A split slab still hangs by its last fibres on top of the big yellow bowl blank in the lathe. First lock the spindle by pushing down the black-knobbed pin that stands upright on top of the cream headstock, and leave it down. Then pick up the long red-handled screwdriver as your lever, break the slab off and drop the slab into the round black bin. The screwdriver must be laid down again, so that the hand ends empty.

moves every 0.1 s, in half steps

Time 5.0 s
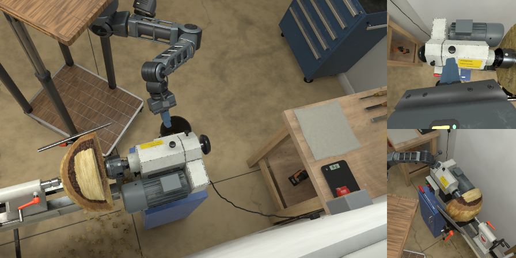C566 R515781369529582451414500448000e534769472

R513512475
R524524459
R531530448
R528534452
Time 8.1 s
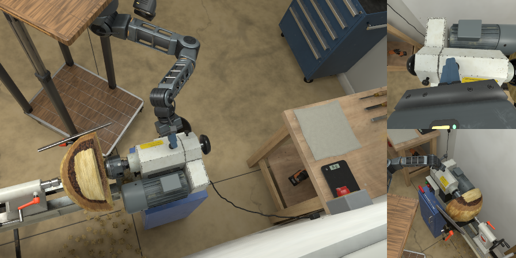C566 R523802355530582450414500448000e533781465

R498496501
hold
hold
hold
hold
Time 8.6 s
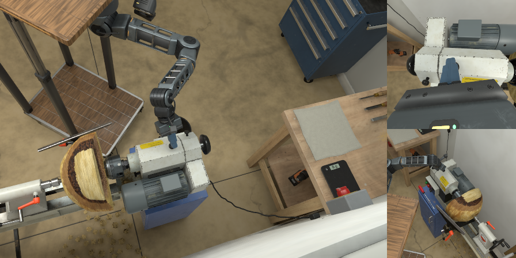C566 R523802355530582451414500448000e533781465

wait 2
R498486499e500490500
R498470499e500474500
R498454501e500460500
R499444502e500452500
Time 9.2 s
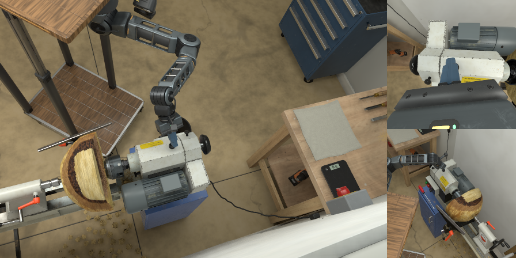C566 R523797355530582451414500448000e533776465

R499442502e500450500
R498446501e500452500
R498450501e500454500
R498452501e500456500
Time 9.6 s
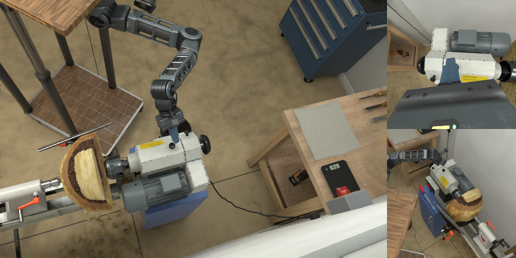C566 R523786355530582451414500448000e533766465

R498454501e500458500
R498456501e500460500
R498464501e501464502
R498480501e501480502
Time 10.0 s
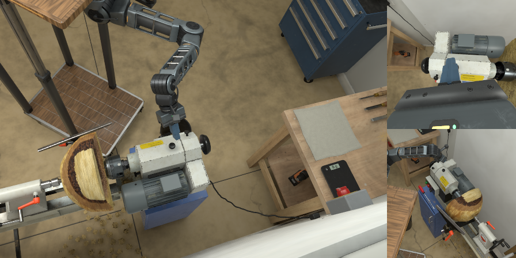C566 R523778355530582451414500448000e533757465

R498492501
hold
hold
hold
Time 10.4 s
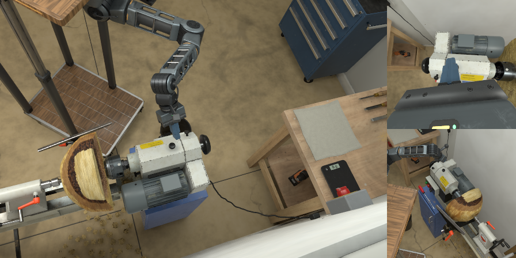C566 R523777355530582451414500448000e533757465

R519508514500492508500
R544522529499482518540
R570542546500472531540
R584552558500466537540
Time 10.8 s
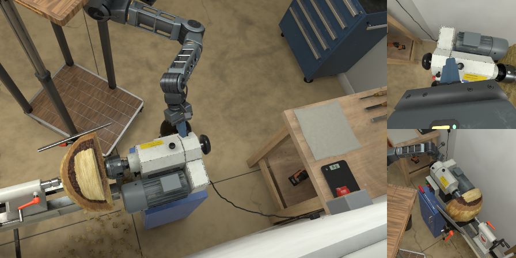C566 R532782360525585454421490439000e534762471

R594558565501462542540
R596556568501462542540
R593558571502464540540
R590560572503466540535
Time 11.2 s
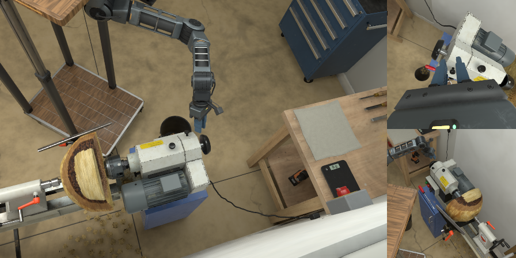C566 R551795374510591459447470421028e536772483

R584568573505466541500
R572578571508468539500
R556592567510470540500e490556520
R540606559512472541500e490552508
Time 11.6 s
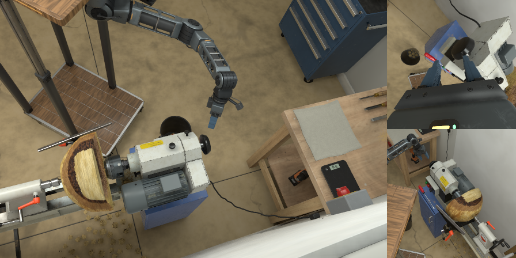C566 R566812389492593463477462410054e535782490

R520620549516476540500e486552496
R505622541519478536500e485546486
R491626535520480532500e484550477
R485626533523482531500
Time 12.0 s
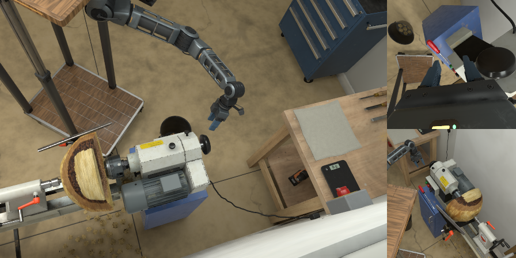C566 R568838399471592472502471404054e532793488

R481628532523482529500
R478626535524480527500
R477620539522478525500
R476612541523478523500
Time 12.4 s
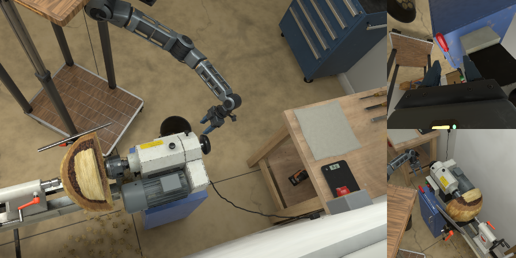C566 R564865406456588481520489403054e528801482

R478588533519482515500
R481562524514488510500
R490528514507494504500
hold
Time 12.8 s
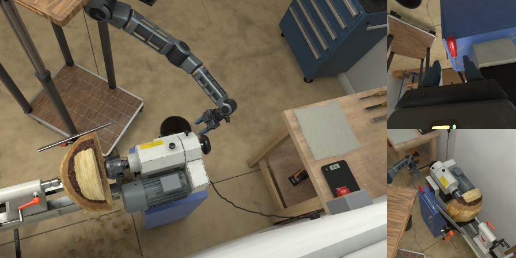C566 R560880412449585485530501405054e525806478

R499496502
hold
R496500499
R485518496
R472540495
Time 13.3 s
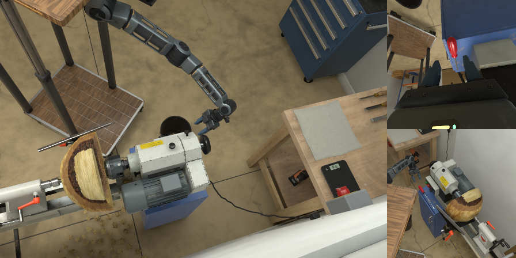C566 R560881412450585485530501405054e524807478

R461560491
R456568488
R456564488
R462550488
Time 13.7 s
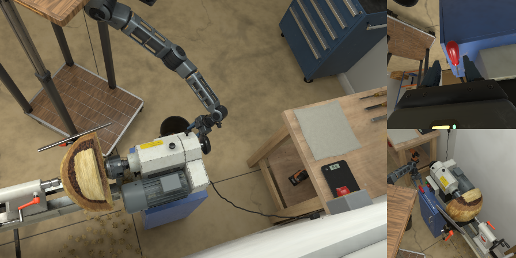C566 R551895409449585486530501404054e520813476

R470538488
R474530489
R483516493
hold
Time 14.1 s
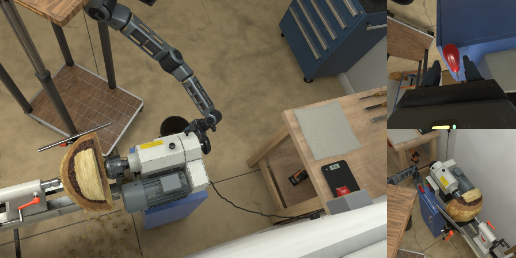C566 R546902407450585486529501404054e517817474

hold
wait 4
R498494499
hold
hold
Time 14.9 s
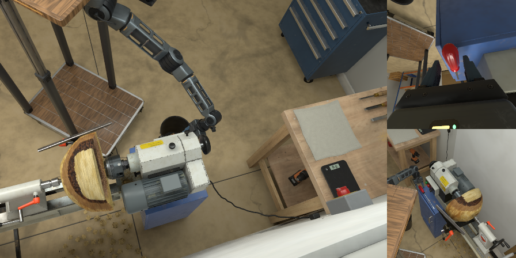C566 R546902407450585486530501404054e517817475

hold
R498500501
R498504501
R498508499
R498508499
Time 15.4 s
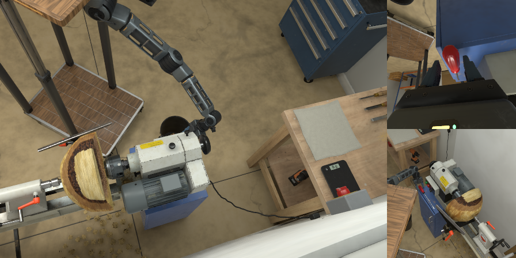C566 R546903407450585486530501404054e517817473

R498506499
R498506501
R498506499
R498506501
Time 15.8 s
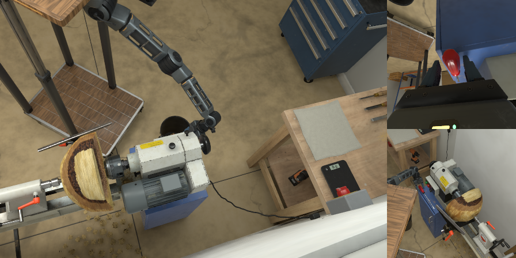C566 R546905407450585486530501404054e516817471

R498506499
R498496501
hold
hold
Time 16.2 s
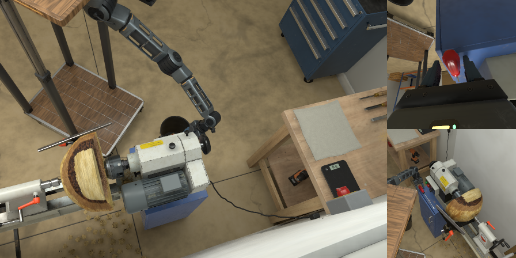C566 R546905407450585485529501404054e516817471

hold
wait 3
R498494499500500500460
R498494499500500500460
R499494502500500500460
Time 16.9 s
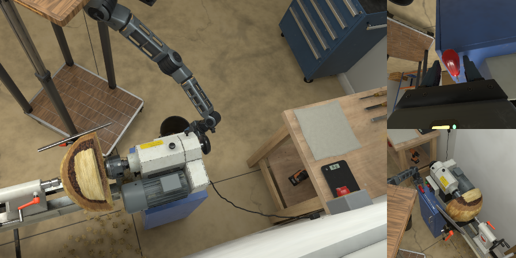C566 R546905407450585486530501404054e516817471

hold
R498496501500500500460
R498496499500500500460
hold
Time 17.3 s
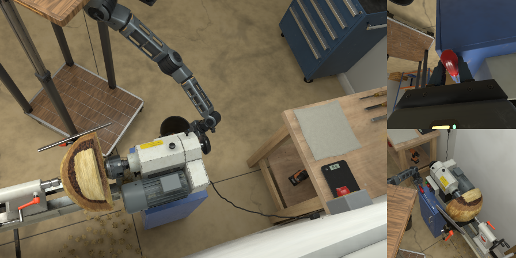C566 R546905407449585486530501404031e516817471

hold
hold
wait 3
R505480512
R511462528
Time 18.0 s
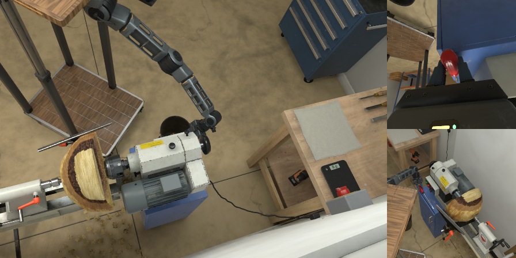C566 R547903408450585486530501404031e517817473

R508454554500502500500
R499454570499504502500
R494438559494520500500
R493416531486538498500
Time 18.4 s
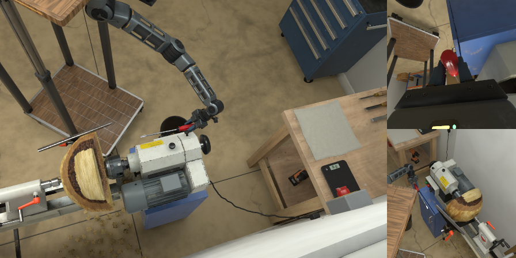C566 R548892419450586488520498402031e519818490

R496390499479552494500
R501374475471558492500
R502364463467560491500
R499364465467558491500
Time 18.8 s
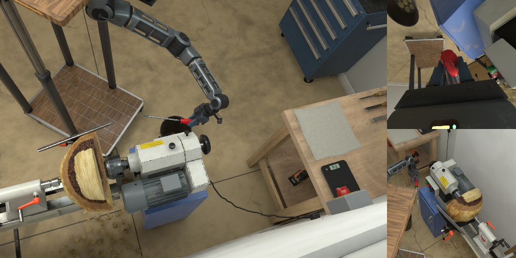C566 R548867415451587491479478405031e525809494

R492364467468560489500e525450490
R486368467466564487500e527442493
R477374469467566485500e530430496
R470382473467568485500e529426500
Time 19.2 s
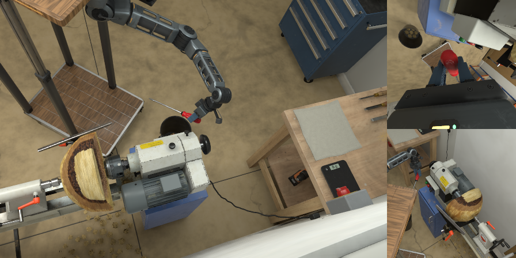C566 R546841408457590492436463432031e531796494

R459394476469570485500e525426501
R452404479471570484500e519436497
R445412481472572482500
R438422485474572482500e512448501
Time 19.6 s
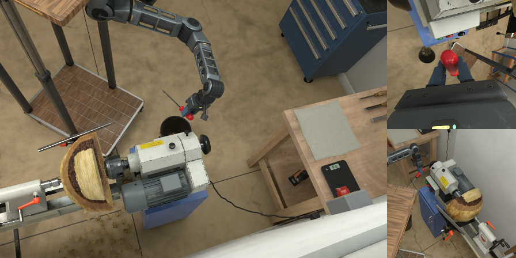C566 R536822403465594493408465482031e535783494

R432426492474572481500e512444503
R428428497474572481500e509452506
R423432502476572481500
R417434506476572481500
